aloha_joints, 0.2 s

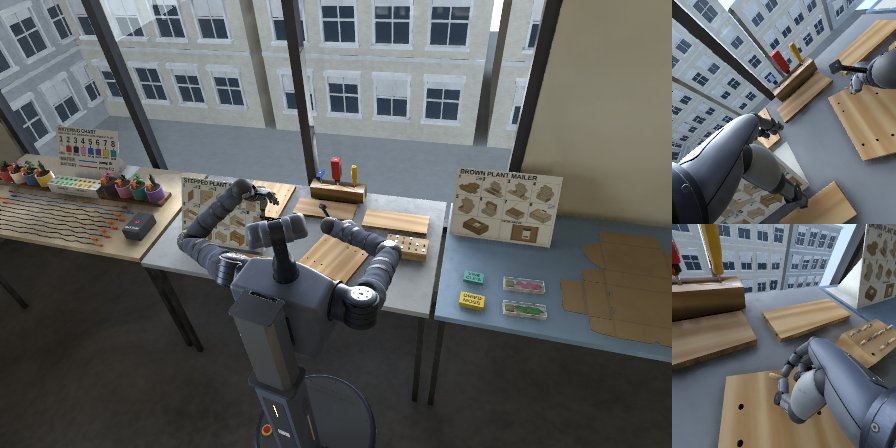R joints 75 1 -93 73 -148 81 -50, 639 82 841, 28 33 -90, 75 -66 0, 0, tips 18 36 106, 19 54 108, 6 44 67, -10 42 60, -22 40 54. L joints 51 66 -17 129 70 -103 43, 445 316 1067, 0 0 -100, -100 0 0, 96, tips 15 12 123, 21 -106 124, 4 -106 125, -13 -107 122, -28 -104 102. Torso joints 643. Base. Camera -671 -554 2225, 66 34 -67, 39 -92 -8
[0.888, 1.145, -0.292, 2.247, 1.227, -1.805, 0.749, 1.00, 0.015, 0.012, 0.123, 0.021, -0.106, 0.124, 0.004, -0.106, 0.125, -0.013, -0.107, 0.122, -0.028, -0.104, 0.102, 1.302, 0.016, -1.616, 1.268, -2.585, 1.415, -0.879, 0.00, 0.018, 0.036, 0.106, 0.019, 0.054, 0.108, 0.006, 0.044, 0.067, -0.010, 0.042, 0.060, -0.022, 0.040, 0.054, 0.643, 0.000, 0.000, 0.000]

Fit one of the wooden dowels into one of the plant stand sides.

[0.888, 1.145, -0.292, 2.247, 1.226, -1.805, 0.750, 1.00, 0.015, 0.012, 0.123, 0.021, -0.106, 0.124, 0.004, -0.106, 0.125, -0.013, -0.107, 0.122, -0.028, -0.104, 0.102, 1.317, 0.019, -1.607, 1.280, -2.572, 1.429, -0.886, 0.00, 0.018, 0.038, 0.105, 0.019, 0.052, 0.107, 0.006, 0.044, 0.067, -0.010, 0.042, 0.060, -0.022, 0.040, 0.054, 0.643, 0.000, 0.000, 0.000]
